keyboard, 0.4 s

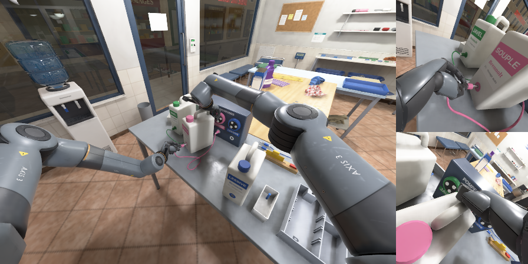R 57 413 605, 1 100 0, 54 0 84, 0, tips 56 89 66, 27 88 125, 6 88 124, -16 89 120. L -109 546 527, 71 51 49, 60 -7 -80, 0, tips 24 -47 120, 25 -61 121, 6 -42 114, -13 -40 66. Base. Camera 1476, 0 63 77, 100 0 0

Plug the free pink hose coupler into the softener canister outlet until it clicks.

R> index 0 -1 0 L> thumb -9 43 30 index 0 -1 1
